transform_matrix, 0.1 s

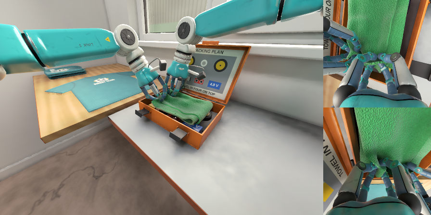R 586 -45 67, 6 20 -98, -13 97 19, 3, tips 0 -6 121, 14 0 124, 0 10 122, -8 0 122. L 537 4 67, -2 -51 -86, -98 -15 11, 11, tips 0 11 122, 9 0 122, 0 -13 124, -9 0 122. Base. Head 0 33. Camera 167 0 262, 84 0 -55, 0 -100 0
right matrix: -0.989 -0.135 0.059 0.586 -0.120 0.973 0.198 -0.045 -0.084 0.189 -0.978 0.067; gripper: 0.003; thumb: 0.000 -0.006 0.121; index: 0.014 0.000 0.124; middle: 0.000 0.010 0.122; ring: -0.008 0.000 0.122
left matrix: 0.184 -0.983 -0.022 0.537 -0.849 -0.148 -0.508 0.004 0.496 0.113 -0.861 0.067; gripper: 0.011; thumb: 0.000 0.011 0.122; index: 0.009 0.000 0.122; middle: 0.000 -0.013 0.124; ring: -0.009 0.000 0.122
base: 0.000 0.000 0.000
head: 0.001 0.576

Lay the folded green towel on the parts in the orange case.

right matrix: -0.989 -0.134 0.061 0.588 -0.119 0.973 0.198 -0.043 -0.085 0.188 -0.978 0.067; gripper: 0.054; thumb: 0.000 -0.035 0.123; index: 0.037 0.000 0.123; middle: 0.000 0.037 0.123; ring: -0.038 0.000 0.123
left matrix: 0.186 -0.982 -0.023 0.539 -0.848 -0.148 -0.509 0.005 0.496 0.114 -0.861 0.068; gripper: 0.057; thumb: 0.000 0.038 0.123; index: 0.038 0.000 0.123; middle: 0.000 -0.037 0.122; ring: -0.038 0.000 0.123
base: 0.000 0.000 -0.001
head: 0.003 0.576
